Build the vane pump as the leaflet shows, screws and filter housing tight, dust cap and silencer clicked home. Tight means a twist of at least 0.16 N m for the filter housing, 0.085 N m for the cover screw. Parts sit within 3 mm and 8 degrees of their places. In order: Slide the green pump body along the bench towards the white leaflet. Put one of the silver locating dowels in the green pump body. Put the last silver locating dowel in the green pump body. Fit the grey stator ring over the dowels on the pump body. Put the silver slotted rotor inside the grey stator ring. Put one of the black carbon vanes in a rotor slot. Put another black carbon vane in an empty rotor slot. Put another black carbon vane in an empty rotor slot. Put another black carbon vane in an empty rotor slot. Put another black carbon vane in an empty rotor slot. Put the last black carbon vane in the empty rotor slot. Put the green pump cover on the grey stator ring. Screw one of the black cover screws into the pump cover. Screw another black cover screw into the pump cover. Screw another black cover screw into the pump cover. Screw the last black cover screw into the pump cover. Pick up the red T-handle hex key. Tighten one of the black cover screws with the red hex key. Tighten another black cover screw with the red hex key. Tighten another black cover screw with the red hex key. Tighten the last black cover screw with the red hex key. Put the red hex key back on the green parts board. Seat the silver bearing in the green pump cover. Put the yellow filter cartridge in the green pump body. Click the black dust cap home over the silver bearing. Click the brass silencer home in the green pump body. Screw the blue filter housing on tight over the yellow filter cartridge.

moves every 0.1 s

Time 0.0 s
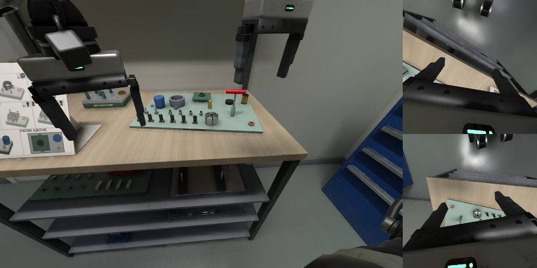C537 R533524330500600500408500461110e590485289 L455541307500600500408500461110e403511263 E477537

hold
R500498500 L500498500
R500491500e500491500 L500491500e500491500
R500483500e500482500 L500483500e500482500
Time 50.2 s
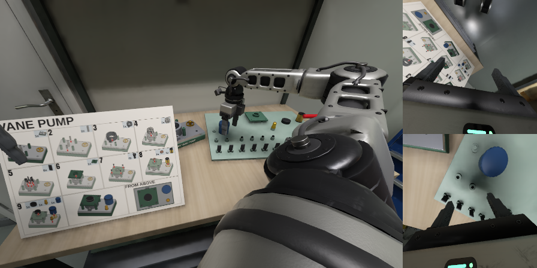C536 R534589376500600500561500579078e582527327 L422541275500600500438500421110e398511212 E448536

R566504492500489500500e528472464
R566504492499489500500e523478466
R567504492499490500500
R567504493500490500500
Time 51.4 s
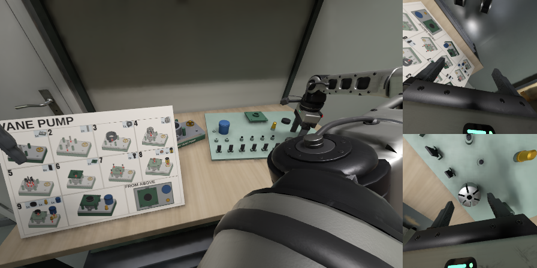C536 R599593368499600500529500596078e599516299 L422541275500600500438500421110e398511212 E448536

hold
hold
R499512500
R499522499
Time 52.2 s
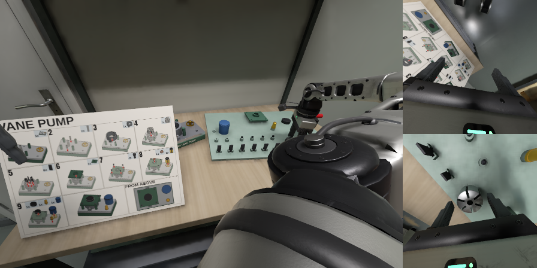C536 R598599368500600500530500596078e599518301 L422541275500600500438500421110e398511212 E448536

hold
R500500500500500500460
R500500500500500500460
R500500500500500500460
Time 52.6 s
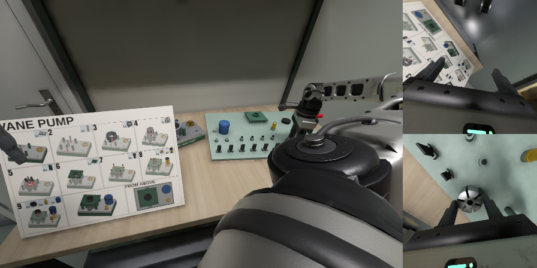C536 R598599368500600500530500596058e599518301 L422541275500600500438500421110e398511212 E448536

R500500500500500500490
R500500500500500499490
R500500500500500500490
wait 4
R500493500
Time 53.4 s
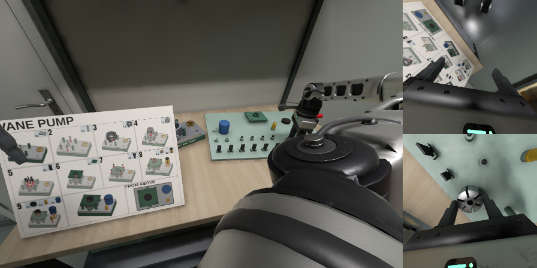C536 R598599368500600500530500596058e598518301 L422541275500600500438500421110e398511212 E448536

R499485500
R492472501
R481463501500501499500
R463464502500502500500e497489499
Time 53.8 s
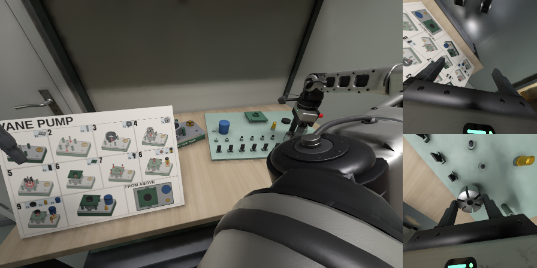C536 R594589368500600500530500595058e598514299 L422541275500600500438500421110e398511212 E448536

R448471503500503500500e495492505
R440476504500503500500e493494511
R438478504500503500500
R438480504500503501500
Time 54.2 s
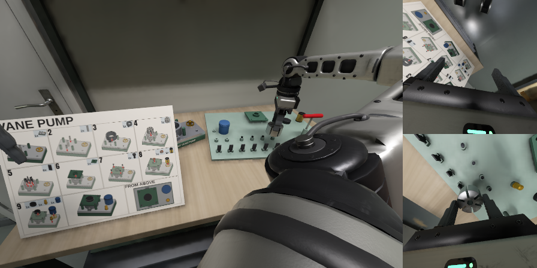C536 R571578370501600500534500594058e595511303 L422541275500600500438500421110e398511212 E448536

R438482504500503501500
R437485505500503500500
R436488506500503500500e482517535
R436491508e478527539
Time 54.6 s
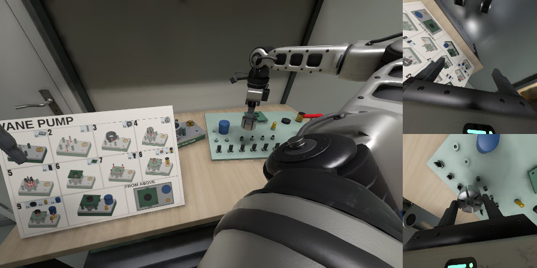C536 R544573372501600499538500592058e589515316 L422541275500600500438500421110e398511212 E448536

R436493509501502501500e472535541
R436495509500503501500e463549543
R436496509500503501500e451561544
R436498509500503501500e440557537
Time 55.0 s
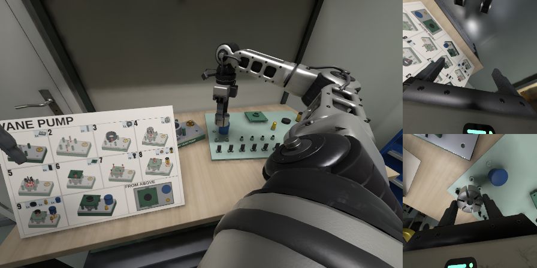C536 R518571376500600499542501591058e573535334 L422541275500600500438500421110e398511212 E448536

R435499509501503501500e437535529
R435500509501503500500e439512522
R435499510501503500500e443497516
R435500510500502501500e444486512
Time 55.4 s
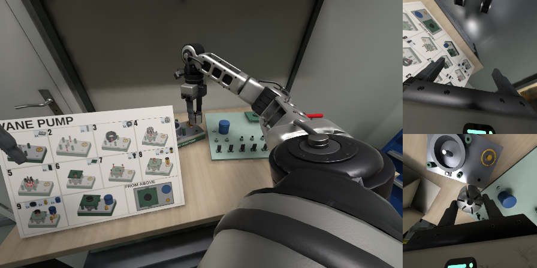C536 R490572380501600499546501589058e546543345 L422541275500600500438500421110e398511212 E448536

R438502511501502501500e445486507
R447501510501502501500e451488502
R460501507501502501500
R478499504
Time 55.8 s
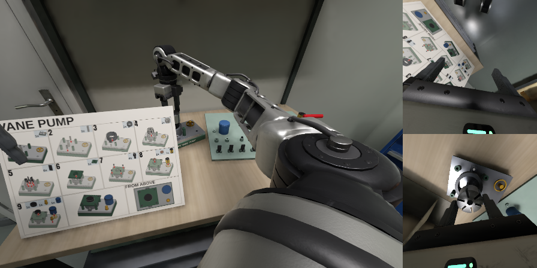C536 R468573384500600499549501587058e526539346 L422541275500600500438500421110e398511212 E448536

hold
hold
hold
hold
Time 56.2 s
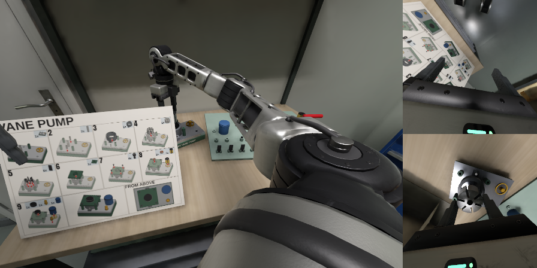C536 R466574385500600500549500587058e524539346 L422541275500600500438500421110e398511212 E448536

hold
R500506500
R500514500500500499500
R500518500
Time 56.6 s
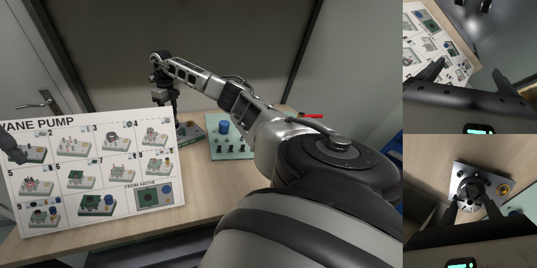C536 R466578385500600500549500587058e524540346 L422541275500600500438500421110e398511212 E448536

R500514500
R501507500
hold
R500498499
hold
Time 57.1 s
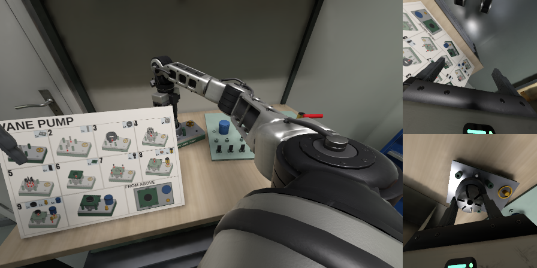C536 R466581385500600500549500587058e525542346 L422541275500600500438500421110e398511212 E448536

hold
R500498500
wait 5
R500497499
hold
hold
hold
R500505500
R500513500
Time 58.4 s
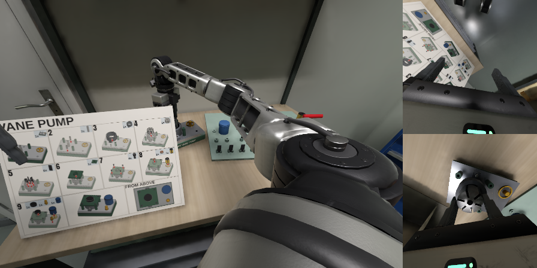C536 R466582385501600500549500587058e525542346 L422541275500600500438500421110e398511212 E448536

R500517500
R500513500
R500507499
R500503499500500500514
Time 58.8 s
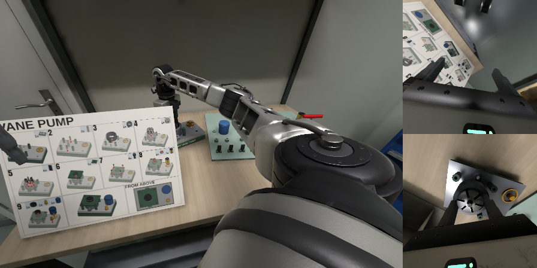C536 R466588385501600500549500587058e525545346 L422541275500600500438500421110e398511212 E448536

R500500500500500500509
hold
hold
hold
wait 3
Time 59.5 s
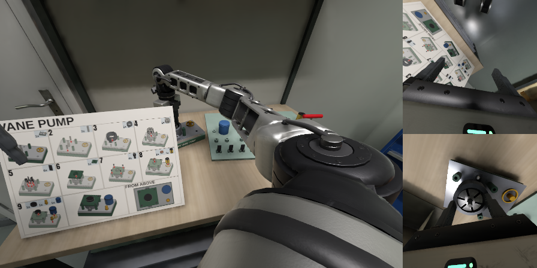C536 R466588385500600500549500587067e525545346 L422541275500600500438500421110e398511212 E448536

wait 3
R500495500
R503489500
R518488497500497500500
R536491494500494500500
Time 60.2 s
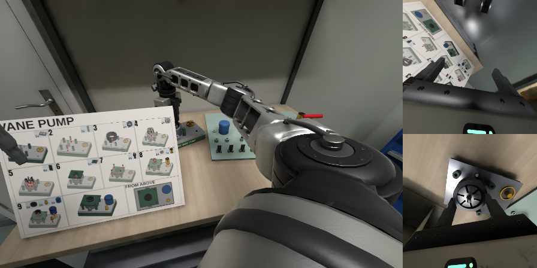C536 R469585384501600500548500588067e528544346 L422541275500600500438500421110e398511212 E448536

R553496491500493500500
R562500490500492500460
R566504489499491500460
R566505488499490500467
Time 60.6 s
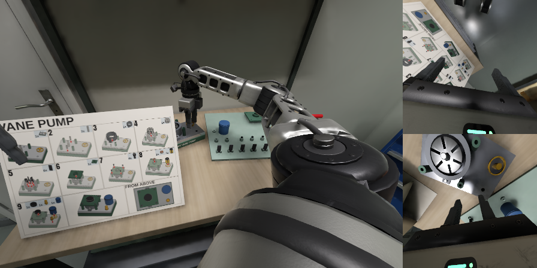C536 R493585380500600500537500593026e554542343 L422541275500600500438500421110e398511212 E448536

R566506488499490500500
R566506489499491500500
R566506489499491500500
R565506489500491500500
